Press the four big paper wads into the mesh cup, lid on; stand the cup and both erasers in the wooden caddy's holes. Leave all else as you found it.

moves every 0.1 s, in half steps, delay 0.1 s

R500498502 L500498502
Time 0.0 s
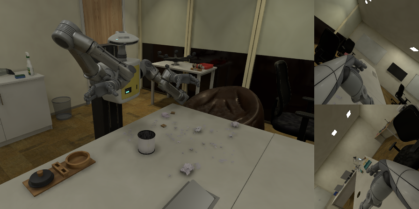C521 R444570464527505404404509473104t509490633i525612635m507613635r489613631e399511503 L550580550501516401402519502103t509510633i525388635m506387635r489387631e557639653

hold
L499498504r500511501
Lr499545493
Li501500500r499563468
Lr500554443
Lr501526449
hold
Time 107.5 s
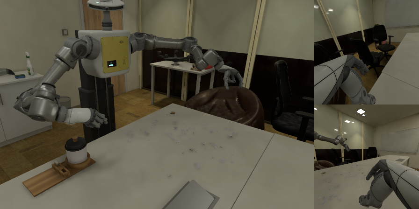C521 R445600458536575555593466486032t513518634i516584636m507547580r489544571e346596493 L623583551519590460404508471069t512492634i526407635m507407635r489456571e565533650

R591494564479484492500 L505494507
R590498569479484492500
R587498573481482492500e563528491
R585498575481482492500
R582498576479482492500
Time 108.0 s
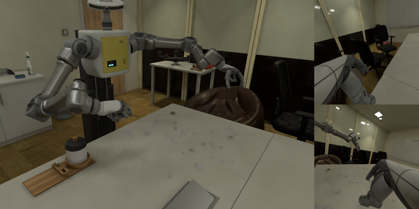C521 R469600476533582547591459508032t513518634i516584636m507547580r489544571e361602490 L624582552520590460405508471069t512492634i526407635m507407635r489456571e565533651

R580496580480484490500
R577496583482484490500
R574498587481482492500e575522503
R572498586481482492500e580522506
R570498588481484492500e580518508
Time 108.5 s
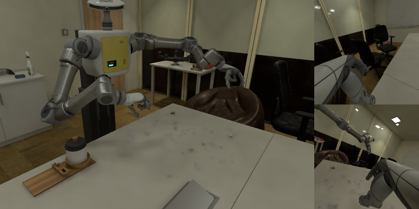C521 R489600495532587537586457528032t513518634i516584636m507547580r489544571e375606489 L624582552520590460405508471069t512492634i526407635m507407635r489456571e565533651

R567498589479484492500e580514510
R565498591479482492500e583512513
R563498592481482492500e585512515
R558498596481482492500e581510521
R554498597481482492500e579506524 L498496500
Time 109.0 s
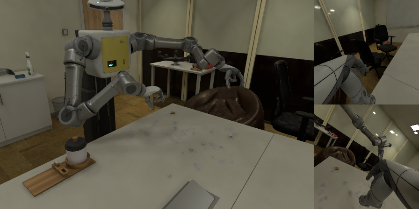C521 R507600518532591526576459550032t513518634i516584636m507547580r489544571e397609491 L624582552520590460405508471069t512492634i526407635m507407635r489456571e565533651

R547498599481482492500e576504528
R542498603482482490500e575504532
R538498606482482490500e572502535
R531498606481482492500e572500537
R525498609481482492500e569498541
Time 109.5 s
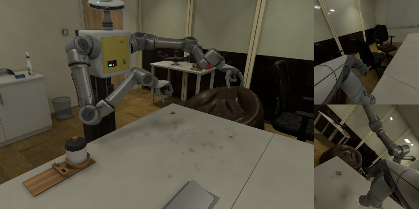C521 R521600548535593514562466571032t513518634i516584636m507547580r489544571e421611501 L624582552520590460405508471069t512492634i526407635m507407635r489456571e565532651

R520498610481482492500e567486524
R518496610481482492500e571462494
R514498609481482492500e581444476
R512502609481482492500e586434477
R511512606482482490500e584442499
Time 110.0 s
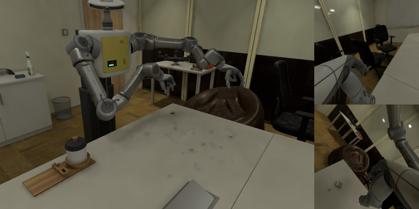C521 R528600578540592502547477585032t513518634i516584636m507547580r489544571e442600501 L624582552520590460405508471069t512492634i526407635m507407635r489456571e565532651

R510540592480478490500
R506568571477476491500
R502590541479478492500
R499602514481482492500
R496604499487486493500
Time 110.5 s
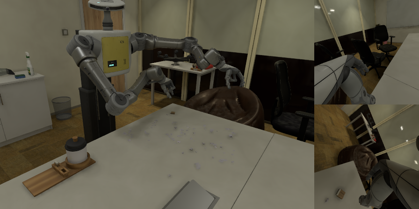C521 R530619593547588492529493596032t513518634i516584636m507547580r489544571e450598506 L624582552520590460405508471069t512492634i526407635m507407635r489456571e565532650

R496594497491490496500
R496574499
R496552499498498500500
R496528499
hold
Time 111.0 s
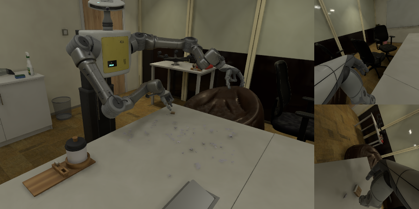C521 R530637593549586490524498597032t513517634i516584636m507547580r489544571e445602508 L624582552520590460405508471069t512492634i526407635m507407635r489456571e565532651

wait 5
R498498500
hold
R498498498 L495496497
R496498497
hold
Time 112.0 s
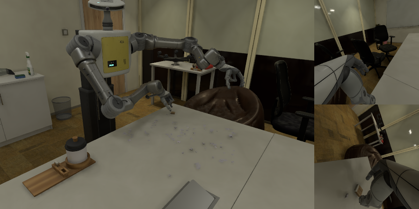C521 R530637593549587490524497597032t513517634i516584636m507547580r489544571e445602507 L624582552520590460405508471069t512492634i526407635m507407635r489456571e565532650

L496498499
hold
R498500500t500502500i500498500
R502508498t501506500i500495500
R507520497i500494500
R507524497i500494500
R504524499502500498500t500503500i500494500
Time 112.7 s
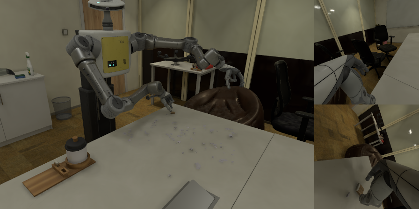C521 R531639592549587490524497597026t514522634i516580636m507547580r489544571e445602508 L624582552520590460405508471069t512492634i526407635m507407635r489456571e565533650

R502520498t500503500i500494500
R500516498t500503500i500494500
R498508500t500504500i500494500
Rt500504500i500494500
Rt501505500i501493500
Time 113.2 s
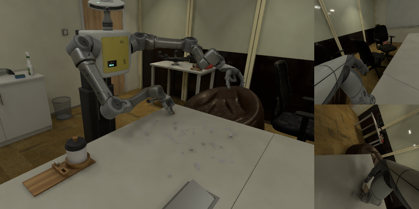C521 R532644592550586491524496597017t514525634i516571636m507547580r489544571e444604509 L624582552520590460405508471069t512492634i526407635m507407635r489456571e565533650

Rt501505500i501493500
Rt501506500i501493500
Rt500502499i500497499
Rt501507499i501494498r500500499
Rt501511497i501490496m500500497r500500497
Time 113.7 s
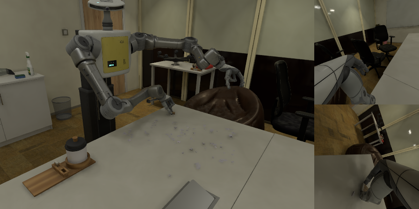C521 R532644592550586491524497597013t515527635i517565636m507547580r489544571e444604509 L624582552520590460405508471069t512492634i526407635m507407635r489456571e565533650

Rt501515497i502488496
Rt501514497m500500496r500500497
R498492502t501514497m500500497r500500497
R498480502t501514497m500500497r500500497
R498470500t501510498i501492498m500500497r500500497
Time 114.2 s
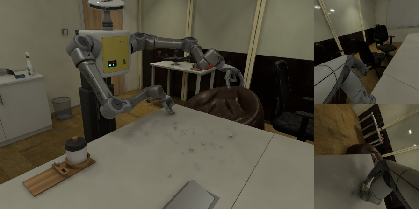C521 R532643592549586491524497597011t515528634i517563635m507547575r489544567e444603509 L624582552520590460405508471069t512492634i526407635m507407635r489456571e565533650

R496470499t500507499i500495499m500500497r500501497
R496480499m500500497
Ri501494498m500501498r500501499
Rt500506499
hold
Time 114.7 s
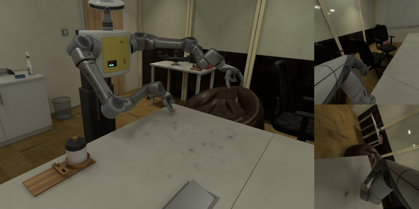C521 R532639592549586491524496597012t515528635i517565636m507547571r489545563e445602508 L624582552520590460405508471069t512492634i526407635m507407635r489456571e565533650

hold
R498472500502502500500
R498444500504506503500t501507498m500499501r500500501
R498418500507512506500
R500400500509518506500
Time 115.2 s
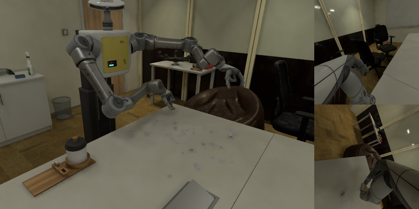C521 R532631592548587491527495596012t515528634i517564636m507548572r489545564e448600507 L624582552520590460405508471069t512492634i526407635m507407635r489456571e565533650

R499390496511522506500t501507499i501493498e522488511
R497392485513524509500t501508499i501492498r500500499
R492404460516528509500t500510498i501491497m500501498r500501498
R487422432516530509500t501511498i502490497
R484452407514528509500t501512497i502489496m500501497r500501498e473486443
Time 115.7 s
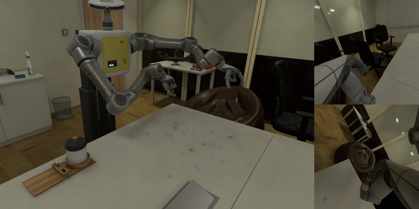C521 R531606588540591493546487588012t515528634i517564636m507547572r489545563e451597507 L624582552520590460405508471069t512492634i526407635m507407635r489456571e565533650

R485476395513524509500t501513497i502488496r500501498e457490432
R484492390513524509500t501513497m500500498e443498437
R481498392513522509500t501513497e438504444
R479498392513522509500t501513497r500500499e436502446
R477498391511522508500t501513497
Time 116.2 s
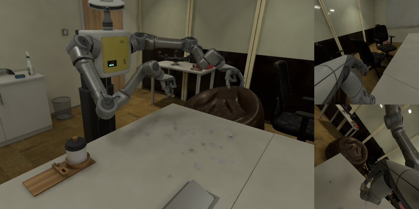C521 R526600558531595498567480571011t515529634i518564636m507548568r489547561e434597489 L624582551520590460405508471069t512492634i526407635m507407635r489456571e565533650

R471498392511522506500t501511497i501489496
R468498396511524506500t501510498i501490497
R462498396513524509500t501511497
R458500397513522509500t501513497i502488496
R453498401511522508500t500509498i501491497
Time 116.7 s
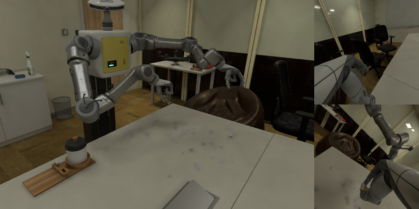C521 R519600533525597502581478554012t515529634i517564636m507548568r489547560e418596479 L624582551520590460405508471069t512492634i526407635m507407635r489456571e565533650

R449498402511522508500t500507499i501492498
R446498403513522509500t500506499i501493498m500500501r500499502
R442500406513522509500t500508498i501492498m500500502e417484479
R437500408513522509500t500507498i501494498r500499502
R437498409511522508500t500508498i501493498m500500502
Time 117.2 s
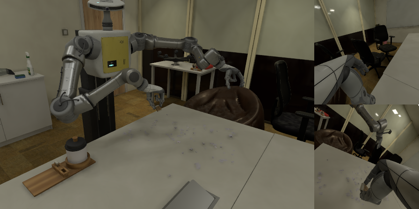C521 R503600504518598510592479532012t515528634i517564636m507548569r489546562e390590471 L624582551520590460405508471069t512492634i526407635m507407635r489456571e565533650

R435498411511522508500t500506499i501494498r500500501
R434500413513522509500t500507499i501493498
R432500413513522509500t500506499
R430498414511522508500t500507498m499500501r500500501e425468499
R427498418511522508500t500507499e427470506
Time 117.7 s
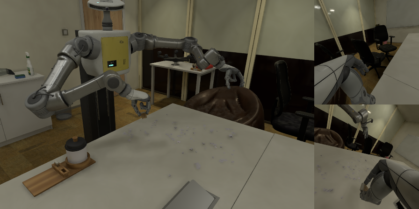C521 R485600481514597518598484510012t515528634i517564636m507548571r489545563e367581468 L624582551520590460405508471069t512492634i526407635m507407635r489456571e565533650

R424500421513522509500t500508498
R422500423513522509500t500509498i501491497r500500499 L498498502
R419500426513522509500t500508498i501493498m500500499
R417498428513522509500t500506499i501494498
R414498431511522508500t500508499i501493498
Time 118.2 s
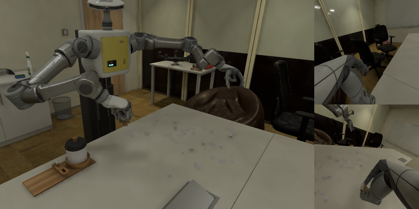C521 R463600460512595528599491488012t515528634i517564636m507548571r489545563e347570472 L624582551520590460405508471069t512492634i526407635m507407635r489456571e565532650

R411498435511522508500t500509498i501491497e447470518
R409500436513522509500t500510498i501490497m500500499r500501499
R408500440513522509500t501511497i502489497m500500498
R408500442512522511500t500512497i502488496r500501498
R405500444512522511500t500513497
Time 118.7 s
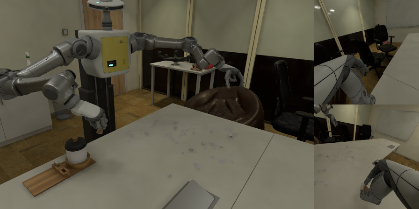C521 R439600443513592536594500467012t515529634i517564636m507548569r489546562e332562478 L624582551520590460405508471069t512492634i526407635m507407635r489456571e565533650

R405500444513522509500t500513497m500501499
R405504444513522509500t500513497
R411514445512522511500t500513497
R425544456514524511500t500513497
R445574468516526511500t500513497
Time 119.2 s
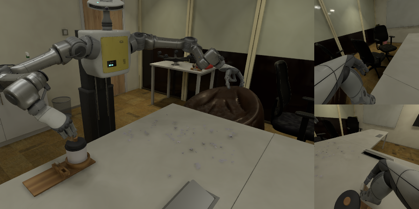C521 R415602428515589544585512449012t515529634i517564635m507549568r489547560e325559483 L624582551520590460405508471069t512492634i526407635m507407635r489456571e565533650

R471596484514526511500t500513497
R491600494510522510500t500513497
R500588502507514507500t500513497
R501568504504508503500t500513497
R501548504500504502500t500513497
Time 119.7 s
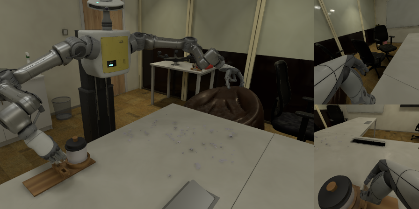C521 R409625425517584551573524436012t515529634i517564635m507549568r489547560e328568485 L624582551520590460405508471069t512492634i526407635m507407635r489456571e565533650

R501532504500502502500t500511498i502490497
R500514502t500507498i501493498
R500502502t500506499i501495499m500499502r500499501
Rt499506499r500499502
Rt500507499m500499503r500499503
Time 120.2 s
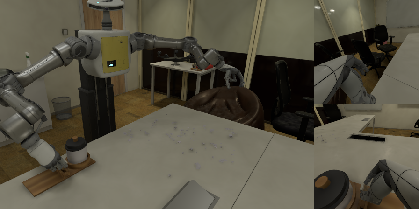C521 R409631425517584552572525435012t515528634i517565636m507548569r489546561e329570485 L624582551520590460405508471069t512492634i526407635m507407635r489456571e565533650

Rt499506499i500493498
Rt499506499
Rt500506499m500500501
Rt499506499i501493498
Rt499507498
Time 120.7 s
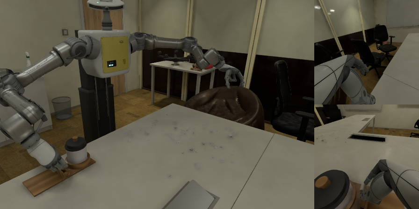C521 R409631425517584551572525435012t515528635i517565636m507548571r489545563e329570485 L624582551520590460405508471069t512492634i526407635m507407635r489456571e565533650

Rt499507498
Rt499507498
Rt499506499
R501498504t499506499
Rt499506499
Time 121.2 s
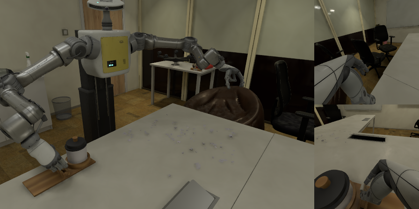C521 R409631425517584551572525435012t515528634i517565636m507548572r489545563e329570485 L624582551520590460405508471069t512492634i526407635m507407635r489456571e565533650

Rt499507499
Rt499507498
Rt499507498
Rt499507498
R499500504t499507499
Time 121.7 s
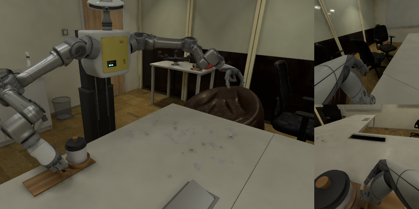C521 R409631426517584551572525435012t515528634i517565636m507548572r489545563e329570485 L624582551520590460405508471069t512492634i526407635m507407635r489456571e565533650

R497506504t499506499
R497510504498502498500t499506499
R499508504t499507499
R503504505500500500500t499507499
R507500504t499507499
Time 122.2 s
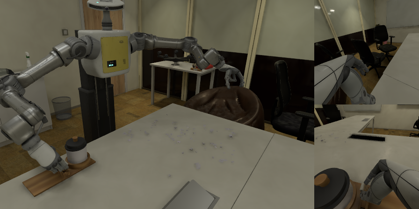C521 R409634426519584551572524434012t515528634i517565636m507548572r489545563e329571486 L624582551520590460405508471069t512492634i526407635m507407635r489456571e565533650

R506500501503500496500t499507498
R500500498508502489500t499507498
R493502496514504480500t499507498
R489504496517506475500t499506499
R487506495518506471500t499507499
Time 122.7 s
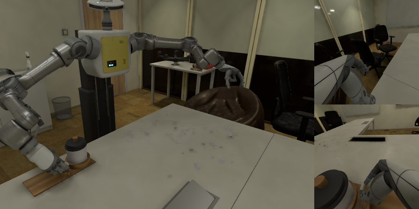C521 R410634426528578557573522435012t515528634i517564636m507548572r489545563e331574486 L624582551520590460405508471069t512492634i526407635m507407635r489456571e565533650

R487508495517504469500t499507499i501493498
R487510495517504469500t499509498i501492497
R486512497516502471500t499510498i502491497m500500499r500500499
R488514498514502472500t499511497i502490497m500500498r500501498
R492512500509500477500t499512497i502489497m500500497
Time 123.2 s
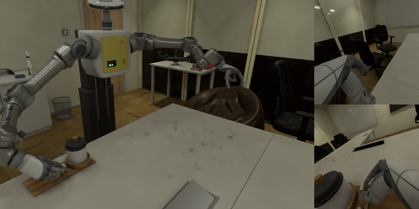C521 R407637424551555566575509435012t515528634i517564636m507548571r489546563e339585487 L624582551520590460405508471069t512492634i526407635m507407635r489456571e565533650

R496506501505500487500t499513497i501488496m500501497r500501498
Rt499511498i501489497
Rt499507499i501493498
Rt498506499i501494499m500499502r500499501
Rt499506498i501494498r500499502
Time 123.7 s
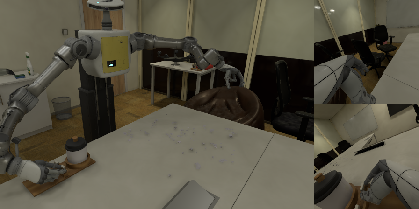C521 R406638424554551567576506435012t515528635i517564636m507549568r489546561e342587487 L624582551520590460405508471069t512492634i526407635m507407635r489456571e565533650

Rt499503499i500497499m500500501r500500501
Rt500501500i500499500m500501499r500501499
Rt500500501i500501500
Rt500499500
Rm500500499
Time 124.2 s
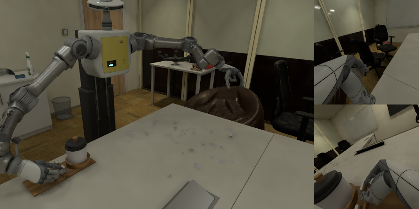C521 R406638424554551567576506435015t515527635i517566636m507549569r489547561e342587487 L624582551520590460405508471069t512492634i526407635m507407635r489456571e565533650

Ri500501500
Rt499496500i499505500m500499500
Rt499493499i499512499m500498504r500498505
Rt499495499i499510499m500499504r500497507
Rt500499500m500499508r500497507
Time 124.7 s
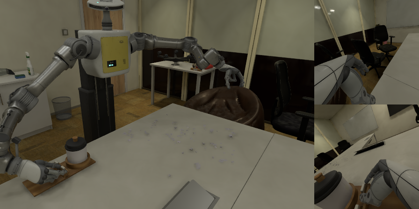C521 R406638424554551567576506435025t514521634i516575635m507547571r489545565e342587487 L624582551520590460405508471069t512492634i526407635m507407635r489456571e565533650

Rt500502500i500501500m500500507r500499505
Rt500503500m500500507r500500504
Rt500503500m500500502
Rm500500502
hold
Rt500501500
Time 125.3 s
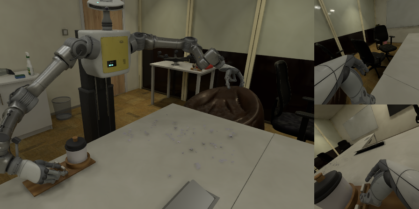C521 R406638424554551567576506435021t514525634i516577635m507547580r489544571e342587487 L624582551520590460405508471069t512492634i526407635m507407635r489456571e565533650

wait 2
R500488502
R498468502
R495446497
R488430487
R484424480
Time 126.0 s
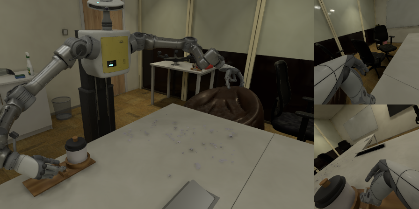C521 R405628422554551567576507435021t514525634i516577635m507547580r489544571e338583487 L624582551520590460405508471069t512492634i526407635m507407635r489456571e565533650

R480424478
R482436480
R487452485e495472483
R492470490
R496486497
